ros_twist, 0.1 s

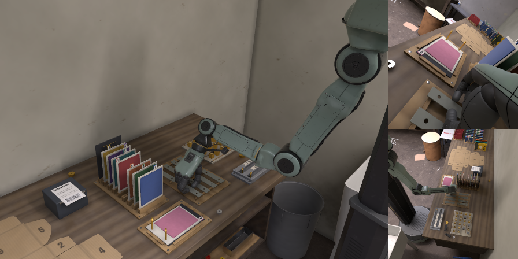R 483 282 11, 0 0 -100, -21 98 0, 8, tips 23 36 129, 24 73 131, 8 53 83, -14 48 74. Base. Camera -426 928 899, 71 -51 -48, -57 -82 3

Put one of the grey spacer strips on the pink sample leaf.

twist: {linear: {x: -0.059, y: 0.073, z: 0.051}, angular: {x: 0.00, y: 0.00, z: 0.00}}
gripper: {position: 0.000}
thumb: {thumb_x: 0.000, thumb_y: 0.000, thumb_z: 0.000}
index: {index_x: 0.000, index_y: 0.000, index_z: 0.000}
middle: {middle_x: 0.000, middle_y: 0.000, middle_z: 0.000}
ring: {ring_x: 0.000, ring_y: 0.000, ring_z: 0.000}
cmd_vel: {linear: {x: 0.000, y: 0.000}, angular: {z: 0.00}}
